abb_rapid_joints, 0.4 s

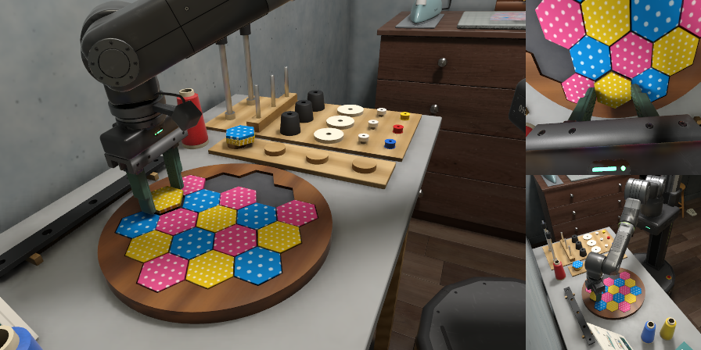R joints -19 77 34 -4 70 43, 774 160 39, 1 -6 -100, 39 92 -5, 54. Torso joints 508. Camera 556 608 334, 12 -85 -51, -99 -10 -7
MoveAbsJ [-18.8,76.9,34.0,-3.7,69.7,42.9], vmax, fine, tool0;
g_MoveTo 54.1;
Set_torso [507.9];

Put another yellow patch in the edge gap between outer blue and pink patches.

MoveAbsJ [-18.9,77.1,33.9,-3.9,69.6,43.1], vmax, fine, tool0;
g_MoveTo 49.2;
